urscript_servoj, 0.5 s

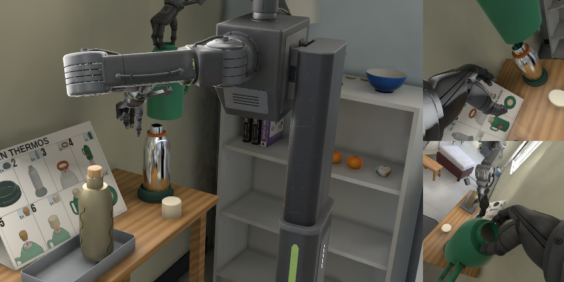R joints 133 59 -115 120 129 -57 -25, 406 -137 500, -1 -1 -100, 23 97 -1, 45, tips 13 9 105, 20 67 105, 5 66 105, -9 36 47, -18 35 43. L joints 89 47 -108 135 42 -57 64, 402 64 289, 1 0 -100, -78 63 0, 55, tips 13 -5 105, 20 -73 106, 5 -72 105, -8 -34 55, -18 -33 50. Torso joints 848. Base. Camera -393 1389 828, 36 -87 -35, -92 -40 4
servoj([2.3193, 1.0320, -2.0044, 2.0951, 2.2512, -0.9993, -0.4305]) # right
rq_move(113) # right
set_thumb([0.013, 0.009, 0.105]) # right
set_index([0.020, 0.067, 0.105]) # right
set_middle([0.005, 0.066, 0.105]) # right
set_ring([-0.009, 0.036, 0.047]) # right
set_little([-0.018, 0.035, 0.043]) # right
servoj([1.5541, 0.8253, -1.8815, 2.3556, 0.7325, -0.9939, 1.1224]) # left
rq_move(82) # left
set_thumb([0.013, -0.005, 0.105]) # left
set_index([0.020, -0.073, 0.106]) # left
set_middle([0.005, -0.072, 0.105]) # left
set_ring([-0.008, -0.034, 0.055]) # left
set_little([-0.018, -0.033, 0.050]) # left
set_torso([0.848])
set_base([0.000, 0.000, 0.0000])

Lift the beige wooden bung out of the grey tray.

servoj([2.2041, 0.8842, -1.9244, 1.9684, 2.3679, -1.0328, -0.6644]) # right
rq_move(160) # right
set_thumb([0.017, 0.050, 0.091]) # right
set_index([0.017, 0.044, 0.100]) # right
set_middle([0.005, 0.045, 0.097]) # right
set_little([-0.018, 0.035, 0.042]) # right
servoj([1.6520, 1.3790, -1.9835, 2.4487, 0.9024, -0.8127, 0.7113]) # left
rq_move(92) # left
set_thumb([0.013, -0.008, 0.105]) # left
set_index([0.020, -0.072, 0.106]) # left
set_middle([0.005, -0.071, 0.105]) # left
